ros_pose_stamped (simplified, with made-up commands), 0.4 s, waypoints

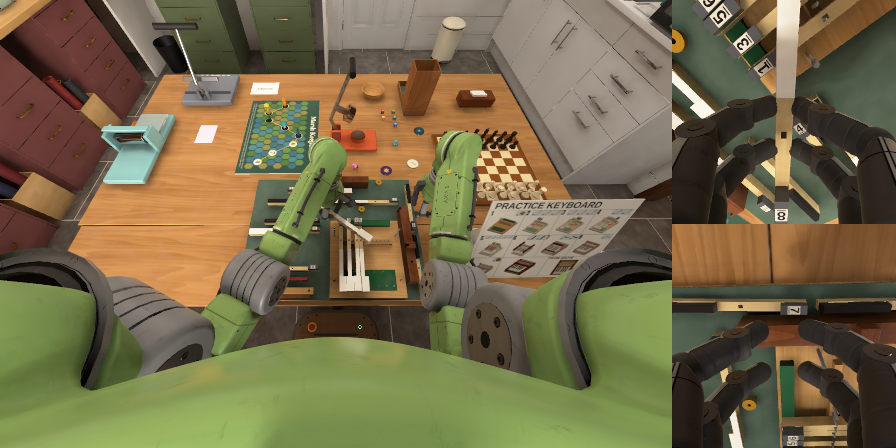R 475 -280 933, 0 0 -100, -100 0 0, 21, tips 18 -18 146, 18 18 147, -18 18 147, -18 -18 147. L 471 22 921, 1 1 -100, -79 62 0, 7, tips 18 12 146, 18 -11 146, -18 -12 146, -18 11 146. Base. Head 0 63. Camera 96 -1 1565, 45 0 -89, 0 -100 0
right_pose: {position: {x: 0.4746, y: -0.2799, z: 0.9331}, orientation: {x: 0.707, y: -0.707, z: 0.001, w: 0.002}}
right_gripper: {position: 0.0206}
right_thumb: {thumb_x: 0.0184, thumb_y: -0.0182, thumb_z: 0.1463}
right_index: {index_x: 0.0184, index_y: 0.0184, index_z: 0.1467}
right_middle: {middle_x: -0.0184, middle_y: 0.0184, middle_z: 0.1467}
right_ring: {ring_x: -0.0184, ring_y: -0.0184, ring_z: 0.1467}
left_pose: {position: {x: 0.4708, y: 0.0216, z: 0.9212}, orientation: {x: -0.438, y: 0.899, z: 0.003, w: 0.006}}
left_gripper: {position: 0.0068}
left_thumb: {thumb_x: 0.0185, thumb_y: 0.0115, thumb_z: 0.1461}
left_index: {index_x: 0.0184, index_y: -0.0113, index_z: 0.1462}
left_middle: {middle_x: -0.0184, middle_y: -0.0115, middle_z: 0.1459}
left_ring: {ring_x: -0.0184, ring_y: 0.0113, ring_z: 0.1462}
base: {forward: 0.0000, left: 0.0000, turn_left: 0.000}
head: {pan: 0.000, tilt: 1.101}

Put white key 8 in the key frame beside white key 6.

right_pose: {position: {x: 0.4744, y: -0.2797, z: 0.9331}, orientation: {x: 0.707, y: -0.707, z: 0.001, w: 0.002}}
right_gripper: {position: 0.0211}
right_thumb: {thumb_x: 0.0184, thumb_y: -0.0183, thumb_z: 0.1463}
right_index: {index_x: 0.0184, index_y: 0.0187, index_z: 0.1468}
right_middle: {middle_x: -0.0184, middle_y: 0.0187, middle_z: 0.1468}
right_ring: {ring_x: -0.0184, ring_y: -0.0187, ring_z: 0.1468}
left_pose: {position: {x: 0.4211, y: -0.0628, z: 0.9197}, orientation: {x: -0.171, y: 0.985, z: 0.001, w: 0.004}}
left_gripper: {position: 0.0000}
left_thumb: {thumb_x: 0.0185, thumb_y: -0.0039, thumb_z: 0.1388}
left_index: {index_x: 0.0184, index_y: 0.0122, index_z: 0.1343}
left_middle: {middle_x: -0.0184, middle_y: 0.0107, middle_z: 0.1349}
left_ring: {ring_x: -0.0184, ring_y: -0.0108, ring_z: 0.1346}
base: {forward: -0.0001, left: 0.0002, turn_left: 0.000}
head: {pan: 0.000, tilt: 1.098}
